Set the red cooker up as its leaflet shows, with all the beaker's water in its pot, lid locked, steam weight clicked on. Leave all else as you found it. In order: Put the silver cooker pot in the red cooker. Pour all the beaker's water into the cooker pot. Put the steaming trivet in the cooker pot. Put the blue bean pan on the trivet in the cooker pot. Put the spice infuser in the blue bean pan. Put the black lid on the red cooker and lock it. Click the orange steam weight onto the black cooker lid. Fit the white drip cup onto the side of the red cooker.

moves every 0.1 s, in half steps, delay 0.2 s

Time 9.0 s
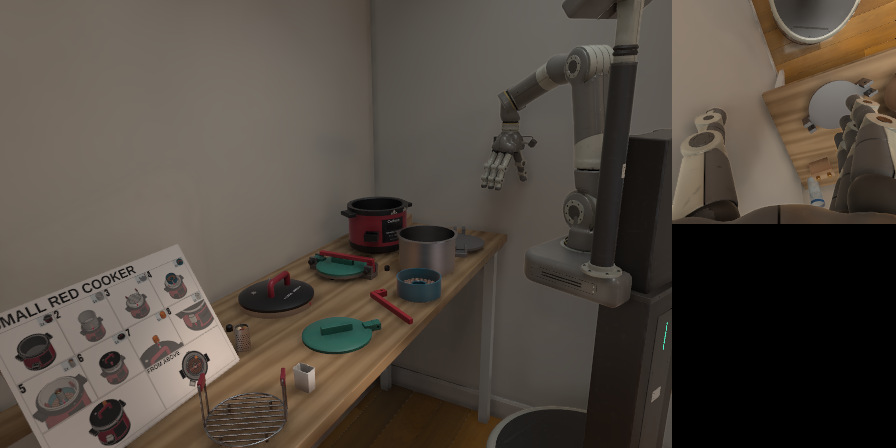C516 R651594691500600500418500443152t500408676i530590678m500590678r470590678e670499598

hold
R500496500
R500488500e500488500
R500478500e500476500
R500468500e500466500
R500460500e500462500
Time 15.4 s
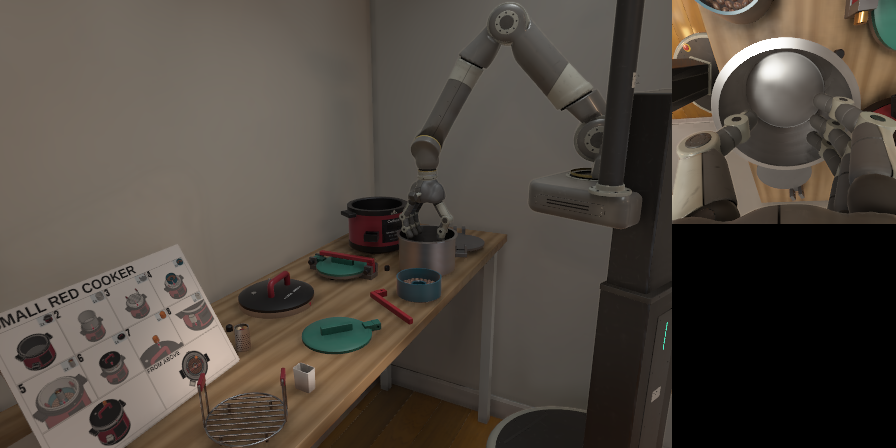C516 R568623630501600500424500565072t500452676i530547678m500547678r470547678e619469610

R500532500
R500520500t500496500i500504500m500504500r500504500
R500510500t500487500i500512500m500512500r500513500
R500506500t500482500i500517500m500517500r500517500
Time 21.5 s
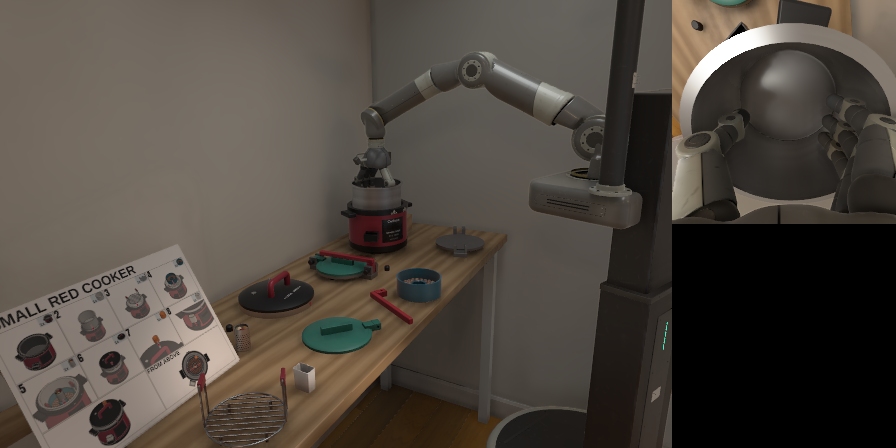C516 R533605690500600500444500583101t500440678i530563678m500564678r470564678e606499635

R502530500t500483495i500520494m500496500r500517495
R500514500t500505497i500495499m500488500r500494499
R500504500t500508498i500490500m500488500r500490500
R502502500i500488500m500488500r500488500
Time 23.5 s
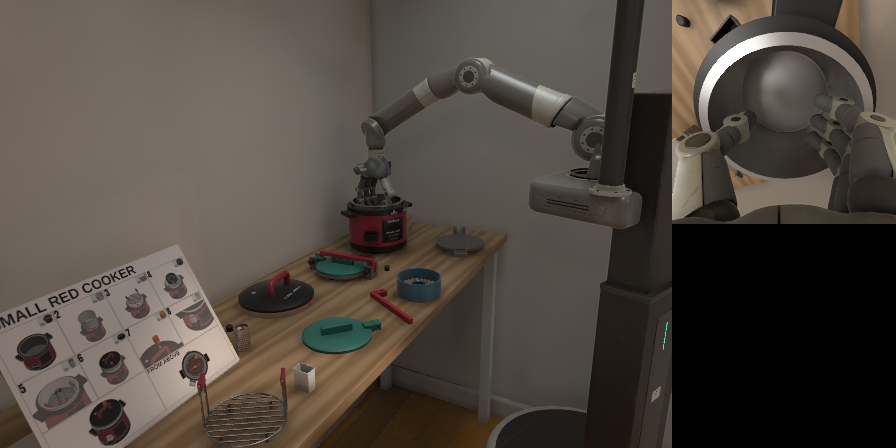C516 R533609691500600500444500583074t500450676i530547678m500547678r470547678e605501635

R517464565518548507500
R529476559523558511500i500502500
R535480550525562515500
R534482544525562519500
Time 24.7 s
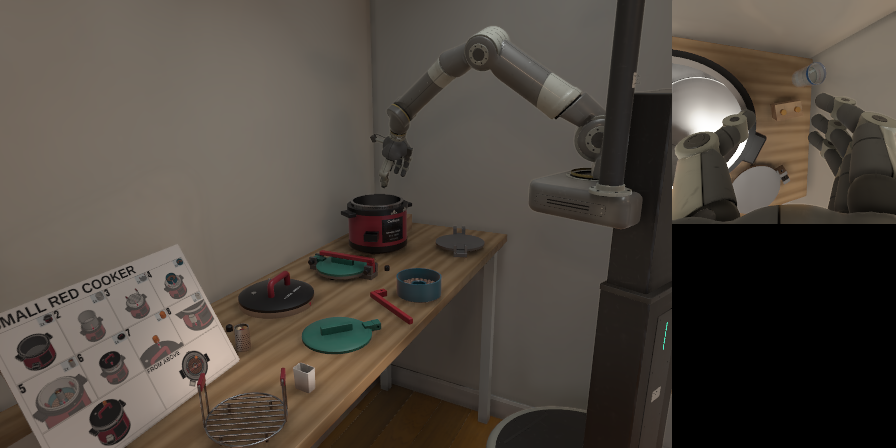C516 R550591723490587548559467573077t500449676i530549678m500549678r470549678e607484619

R514554569520548543500
R504572578518542541500
R490582579514532533500
R484582571511522523500
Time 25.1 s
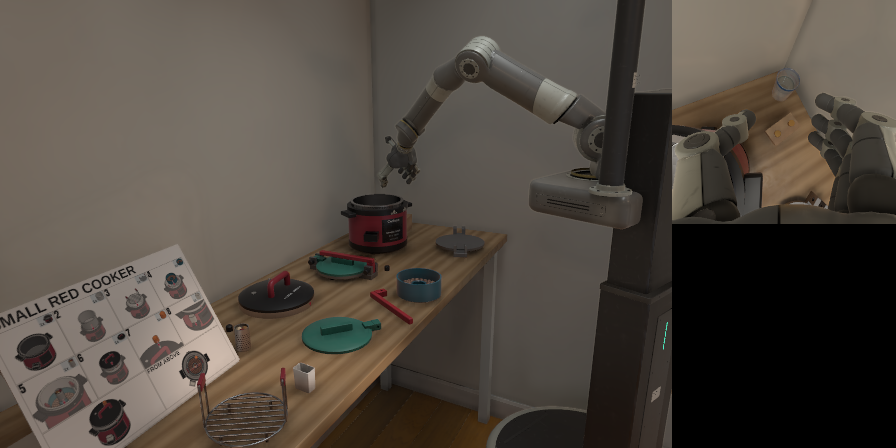C516 R555599737487575564591483539077t500449676i530549678m500549678r470549678e599494617

R485568549507512514500
R485546529504504506500
R491524515
R496512506
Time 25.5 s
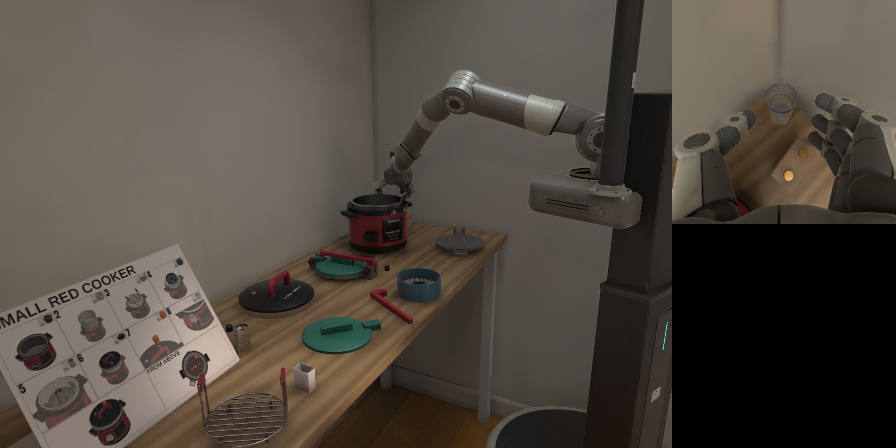C516 R552615752486568572598499520077t500449676i530549678m500549678r470549678e591515624

R500504504500500502500
hold
hold
hold
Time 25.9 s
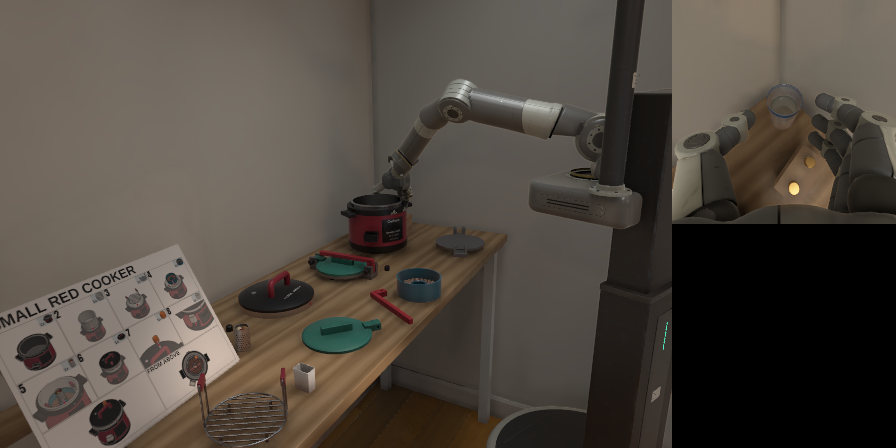C516 R551618754486567573598500520077t500449676i530549678m500549678r470549678e590519625

R499518510
R497536522
R496550532
R494552536
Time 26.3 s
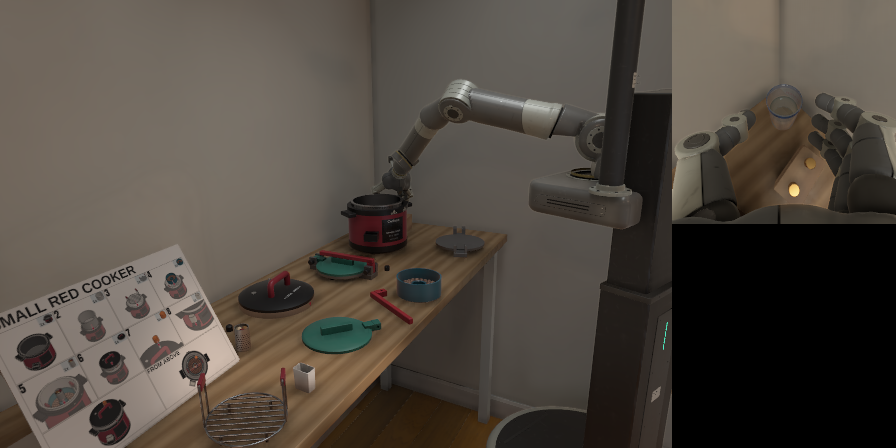C516 R551618754485567573598500520077t500449676i530549678m500549678r470549678e591521627

R496546530
R497534524
R497524518
R499518512
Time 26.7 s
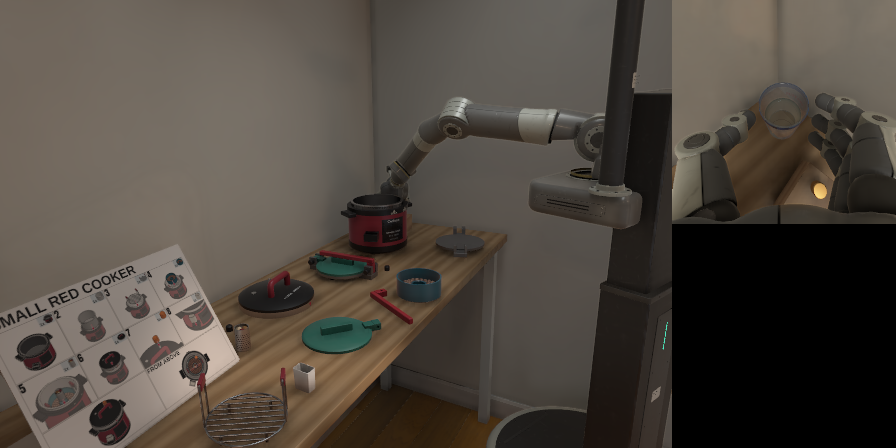C516 R549630762486567573598500520077t500449676i530549678m500549678r470549678e591534633

R498508506
hold
R500500500
Rt500504500i500496500m500496500r500496500
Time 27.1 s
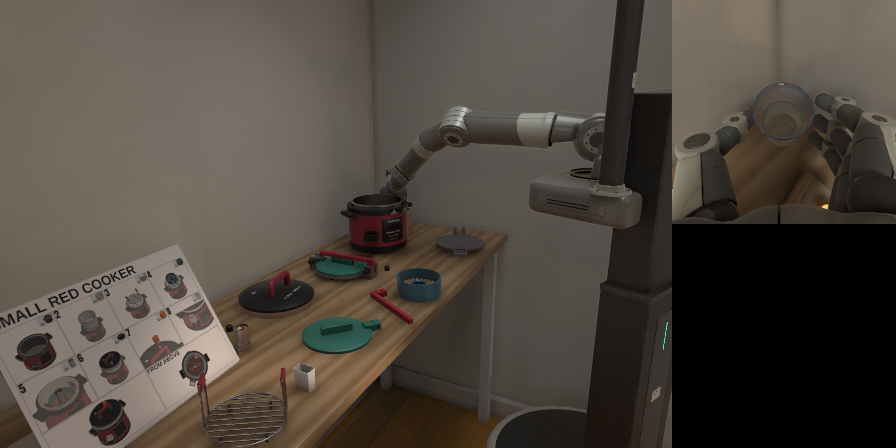C516 R549635765485567573598500520077t500449676i530549678m500549678r470549678e593539636

Rt500512500i500488500m500488500r500488500
Rt500512500i500488500m500488500
Rt500512500i500488500m500488500r500488500
Rt500503500i500499500m500499500r500499500
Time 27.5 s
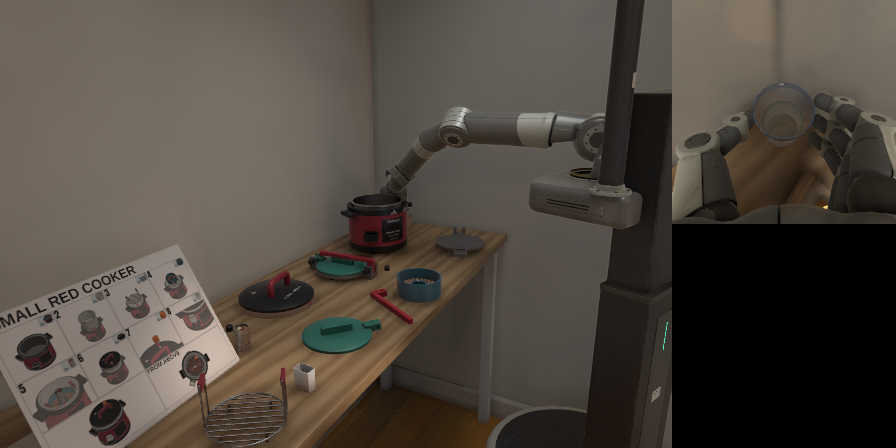C516 R549635765485567573598500520074t500450676i530548678m500548678r470547678e593539636

Rt500507498i500498499m500498499r500498499
Rt500514497i500496499m500494499r500496499
Rt500518495i500492498m500490498r500492498
Rt500515496m500489498r500493499
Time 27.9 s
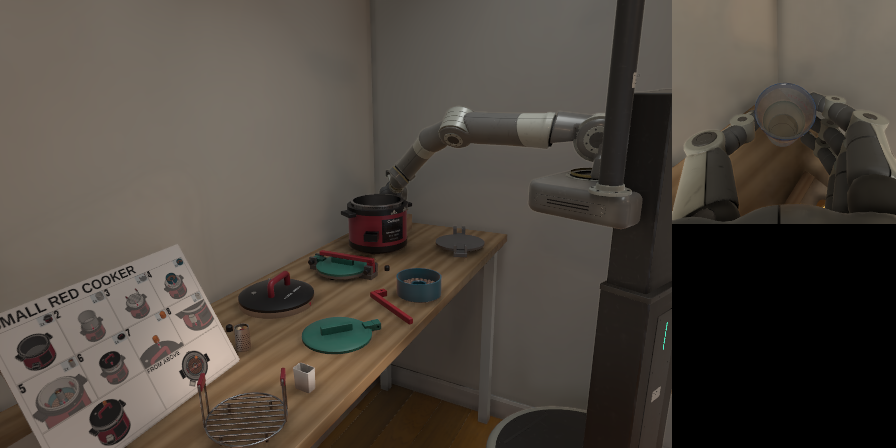C516 R549635765485567573598500520055t500460676i530537678m500539678r470537678e593539636

Rt500517496i500492499m500484498r500489499
Rm500484497r500489498
hold
Rt500518496r500491498
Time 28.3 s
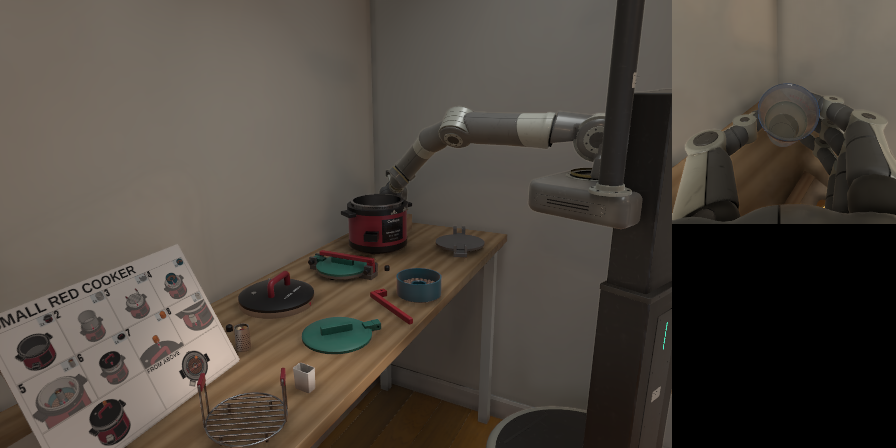C516 R549635765485567573598500520052t500464675i530533677m500539678r470535677e593539636

R500496500
R500480500
R500458500
R500434494
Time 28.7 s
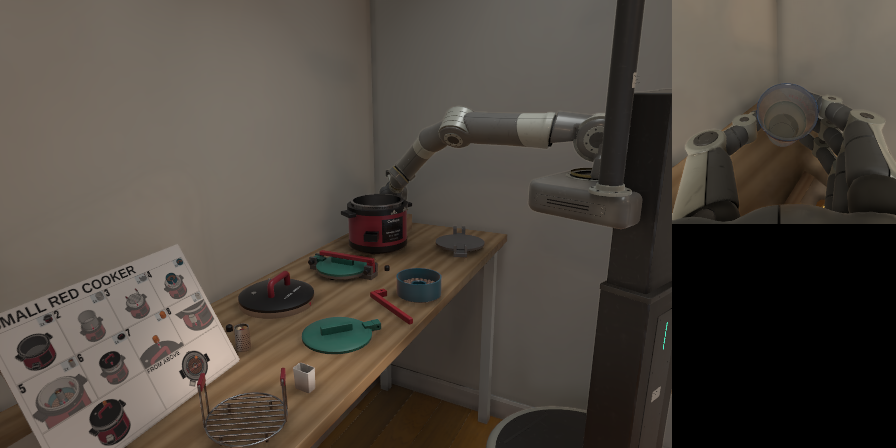C516 R549635765485567573598500520052t500463675i530532677m500538678r470534678e593539636

R497420488t500517496i500495499m500486497r500492498
R493410476498500500500
R492406464496502500500
R489408452494502500500e504416462
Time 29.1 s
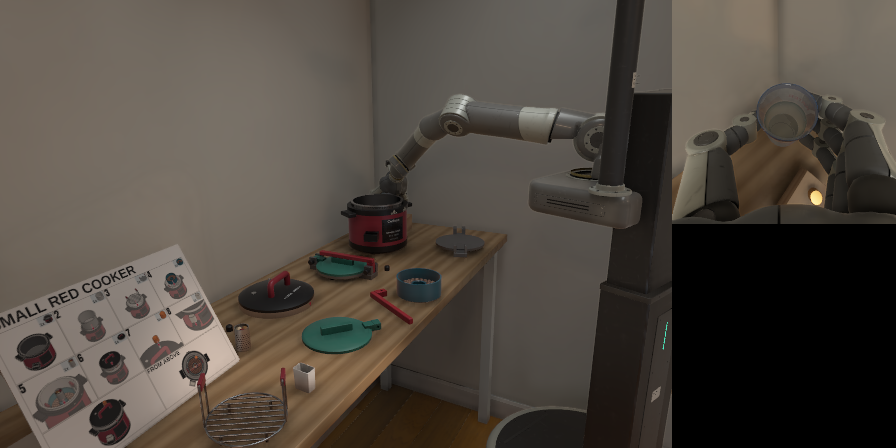C516 R548622764485567573598500520052t500463676i530532677m500538678r470534678e593529633

R489412444492502500500
R489420435492504502500t500516496
R488430427490504503500
R484436419490504503500
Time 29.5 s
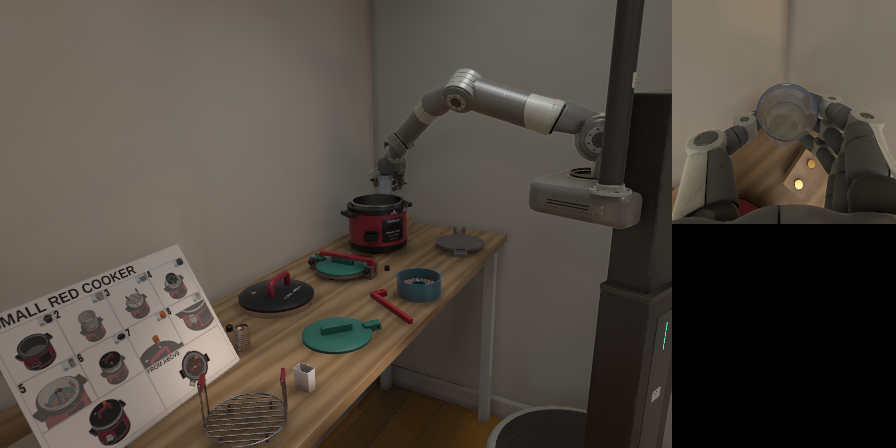C516 R547604756485569571598501519052t500463676i530532677m500538678r470534678e594510625

R485444413488506503500
R485454407486506503500
R483462407486506505500
R483470405486506505500
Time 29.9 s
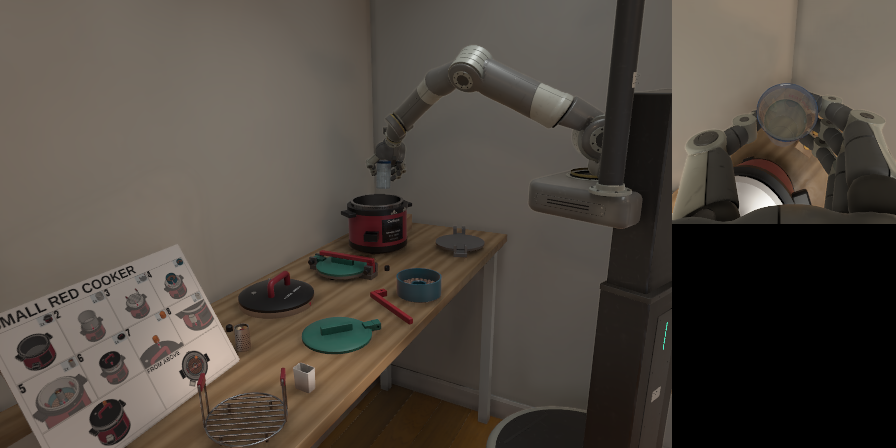C516 R543588736485574565599506516052t500463676i530532677m500538678r470534678e595496611

R483478401486506505500
R481484399486506505500
R479490403486506505500
R479494415488504505500
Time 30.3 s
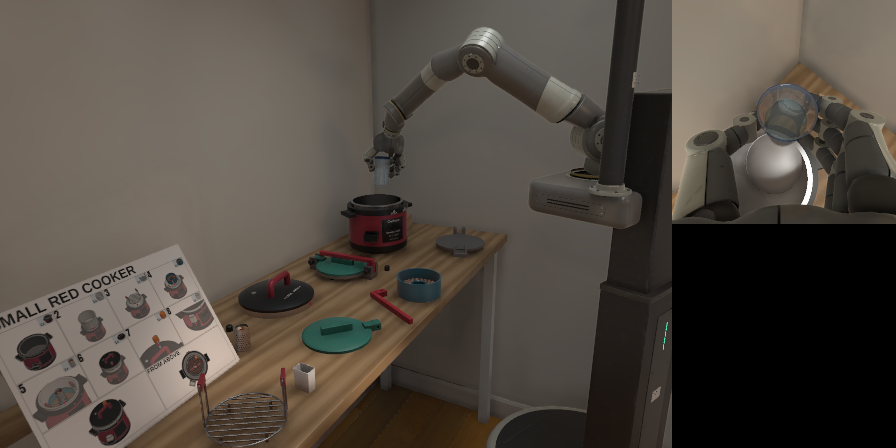C516 R540582718485579559599510512052t500463676i530532677m500538678r470534678e598486597

R482498429490504505500
R483502447492504502500
R486502465494502502500
R491502482
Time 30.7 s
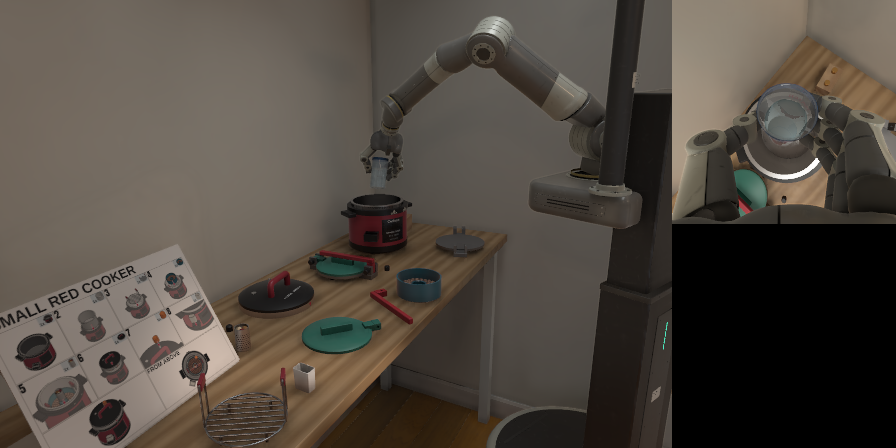C516 R536580696483584552598516507052t500463676i530532677m500538678r470534678e600481587

R498500494
R500498498
hold
hold
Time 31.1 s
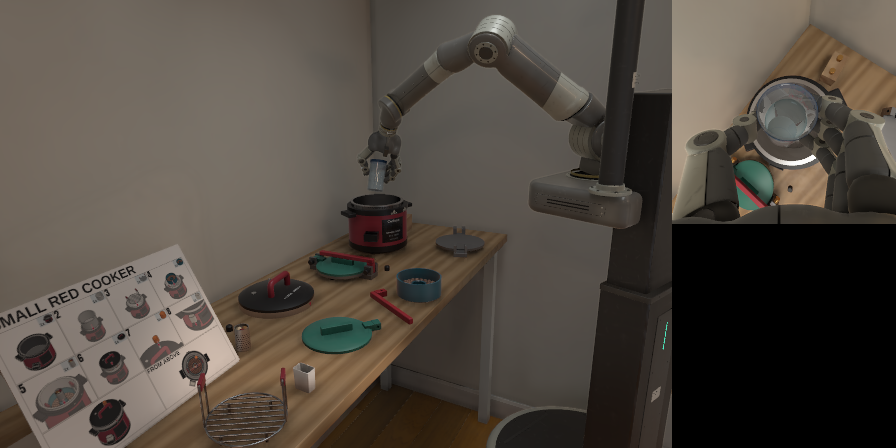C516 R533581691482585550598517506052t500463676i530532677m500538678r470534678e600481584

hold
R502516502490500505500
R502536502482500507500
R502548508479500511500
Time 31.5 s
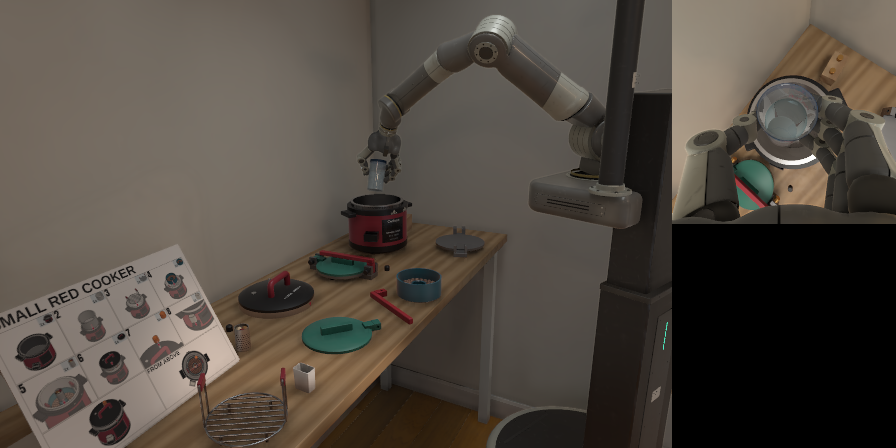C516 R533581690483585550598517506052t500463676i530532677m500538678r470534678e600481584

R502552506475500513500
R504552504471500514500t500518496i500494499m500488498
R502546506469500516500
R502530506469500516500
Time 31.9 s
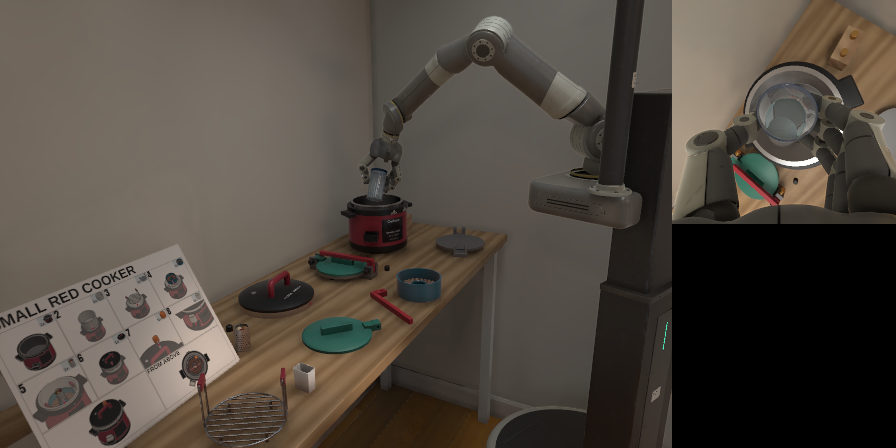C516 R533591691476590536597525502052t500463676i530532677m500538678r470534678e602481597

R504514504471500516500
R502502502473500513500
R502498504477500513500
R502498504481498511500t500516496r500492499e527504549
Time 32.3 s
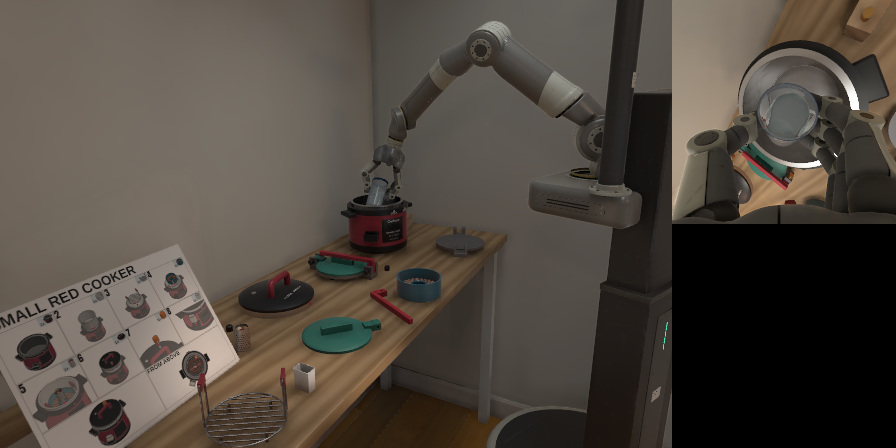C516 R534599691467593516594534495052t500463676i530532677m500539678r470534678e607481614

R502494502480498509500
R502492502482500509500i500494499
R500494502482500509500
R502496502482500509500t500515496m500488498
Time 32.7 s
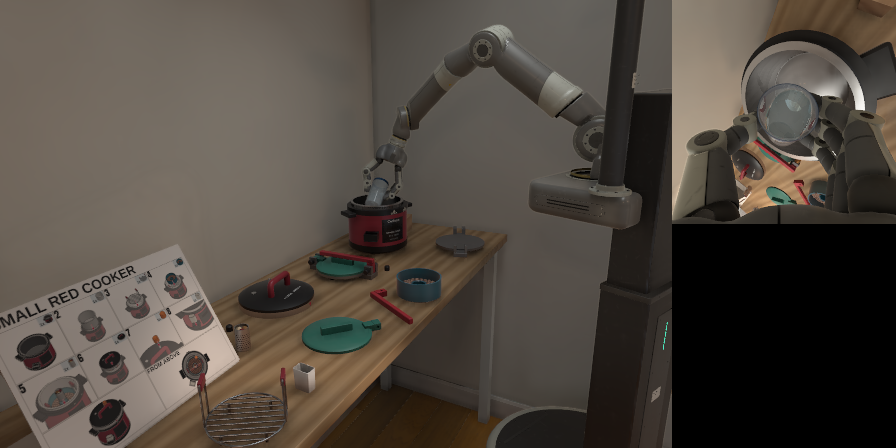C516 R534598692460592502591540490052t500463676i530532677m500539678r470535678e612482624

R502496504482500509500
R502494502482500509500
R502494502482500509500
R502494502484500509500
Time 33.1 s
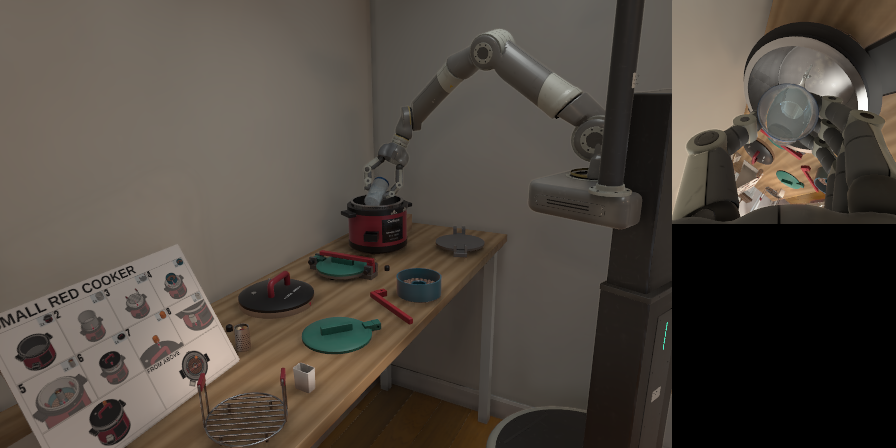C516 R534597692454588489588544483052t500463676i530532678m500539678r470535678e615485631

R502494502484500509500
R502494502482500509500
R502494502482500509500
R502494504482500509500
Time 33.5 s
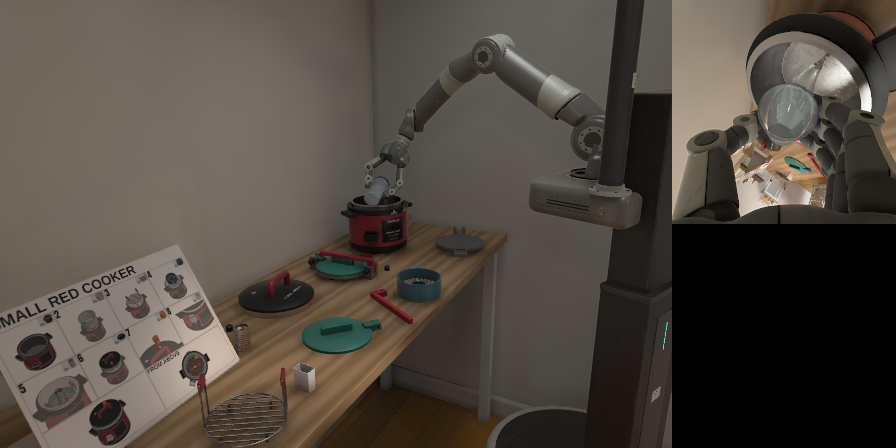C516 R534596692448583478585547478052t500463676i530532678m500539678r470535678e618487637

R502494502482500509500
R502496502482500507500
R500494502484500509500
R500496502484500509500
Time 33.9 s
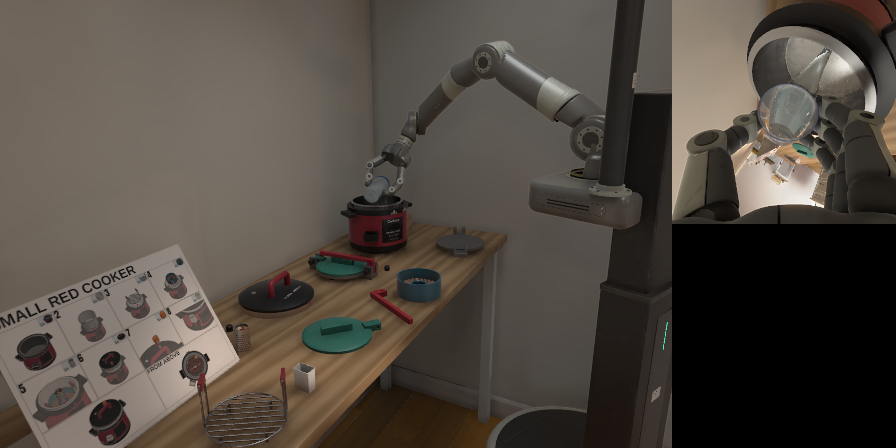C516 R534595692444577469583549472052t500463676i530532678m500539678r470535678e620492644

R502494502482500509500
R502496502482500509500
R500494500482498509500
R502496502484500509500
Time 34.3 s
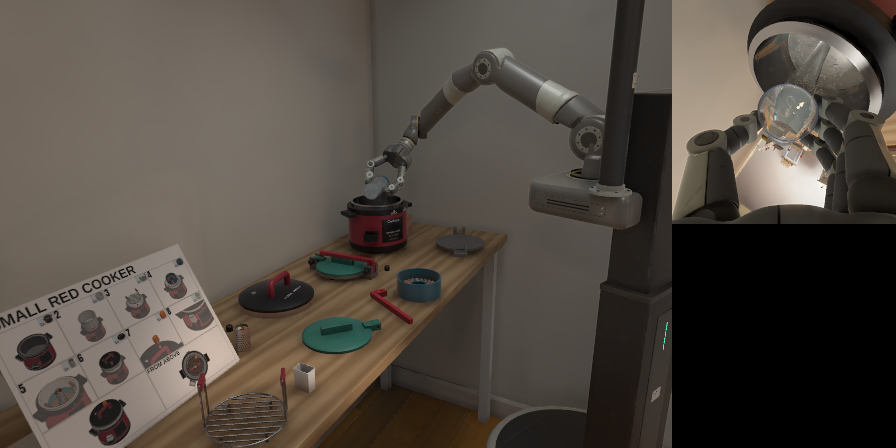C516 R534594693439568459579550465052t500463676i530532678m500539678r470534678e622497649

R502496502482500509500
R502494502478500509500
R502494502477500511500
R502496502477500513500
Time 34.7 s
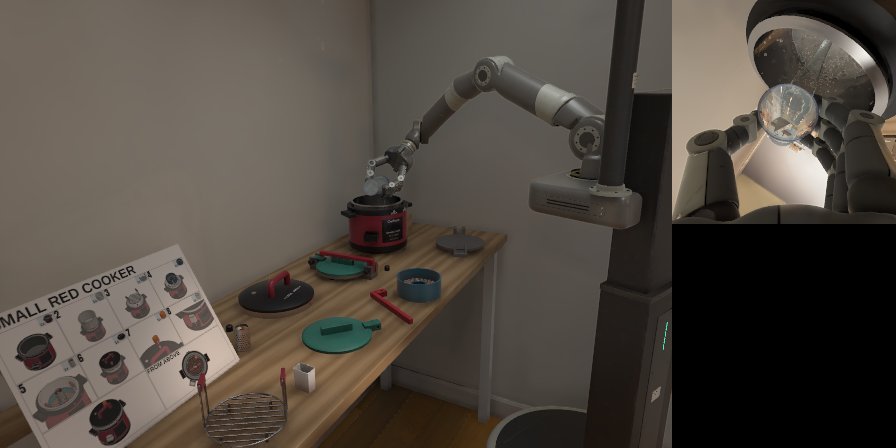C516 R534592693435558450576550458052t500463676i530532678m500539678r470534678e624502655

R502496502477500513500
R500496500479500511500
R500498500482500509500
R500498498490500505500
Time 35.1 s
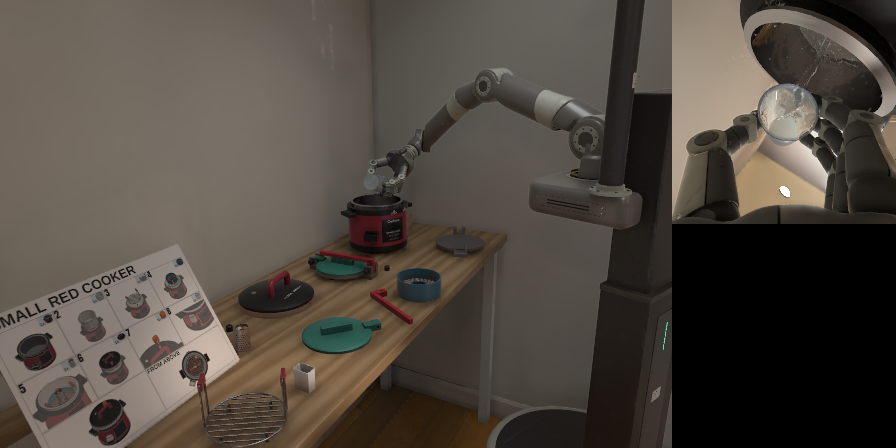C516 R534591693431542441572548450052t500463676i530532678m500539678r470534678e627511661

hold
R500498500
hold
hold
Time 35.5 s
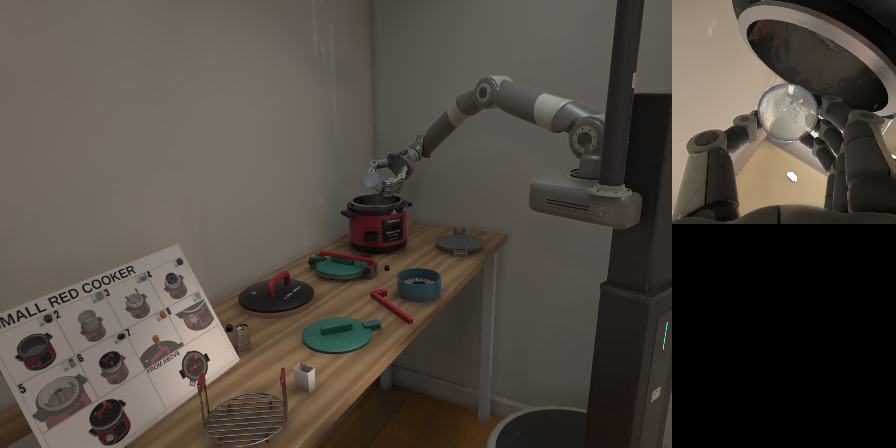C516 R534590693429535438570546446052t500463676i530532678m500539678r470534678e628516663

hold
hold
hold
hold
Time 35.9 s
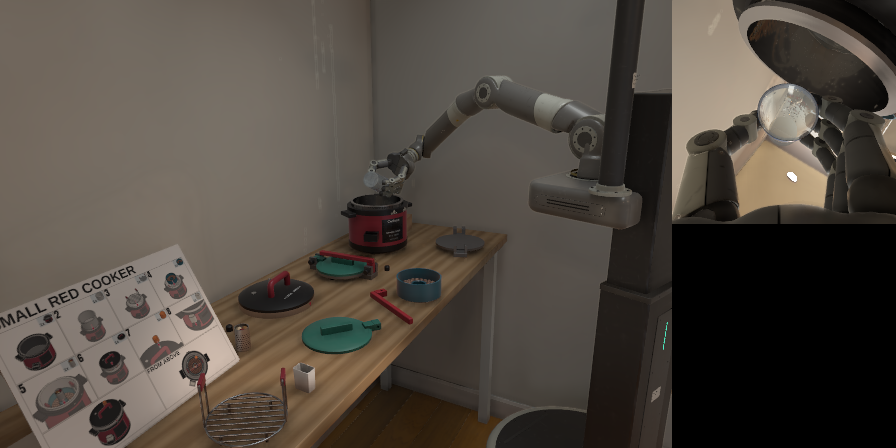C516 R534590693429535438570546446052t500463676i530532678m500539678r470534678e628516663

hold
hold
hold
hold
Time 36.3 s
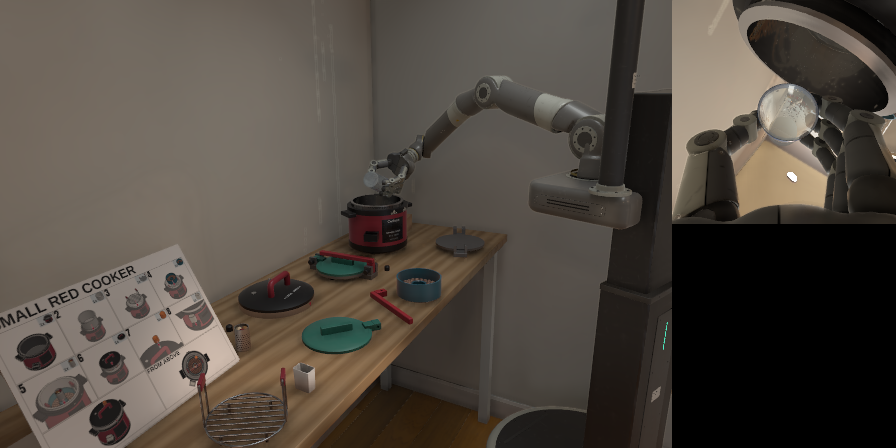C516 R534590693429535438570546446052t500463676i530532678m500539678r470534678e628516663

hold
hold
R500496500516500493500
R498490498533500484500
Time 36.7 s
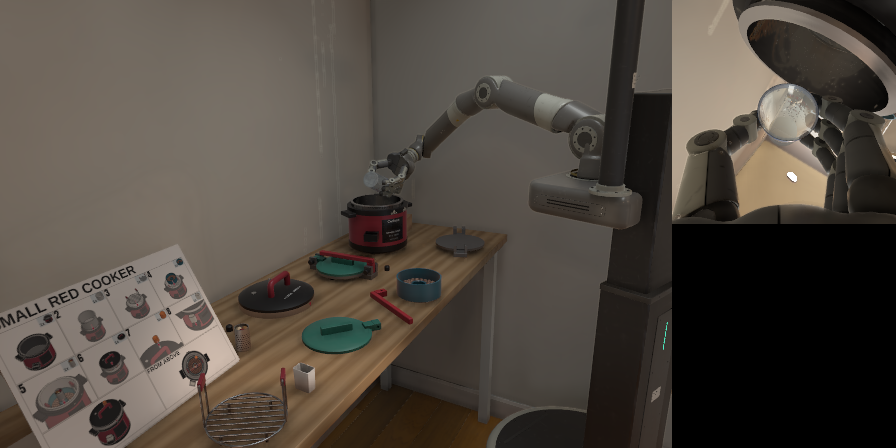C516 R534590693429535438570546446052t500463676i530532678m500539678r470534678e628516663

R498484492549500475500
R498484492560500469500
R498480494566500466500
R498478494566500466500
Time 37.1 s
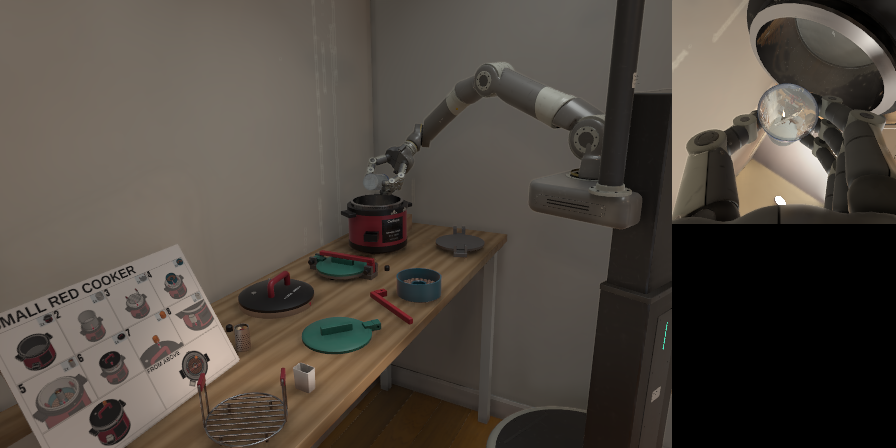C516 R534589693434555448575550457052t500463676i530532678m500539678r470534678e625502655

R498476492564500469500
R498478492562500469500
R496478492558500469500e474452395
R496478492553500473500
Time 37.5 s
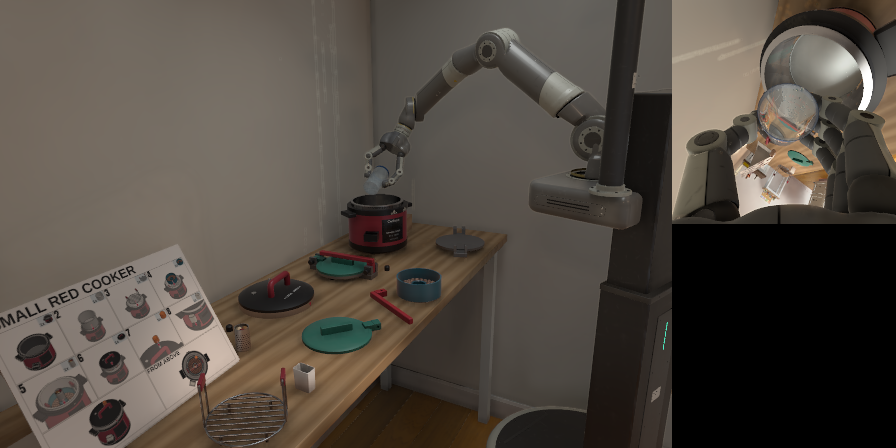C516 R534586692451585484587546481052t500463676i530532678m500539678r470534678e619481632

R498478494551502475500e475480407
R498478494551502473500e471490409
R494476494553500473500e465502408
R503482526547498478500
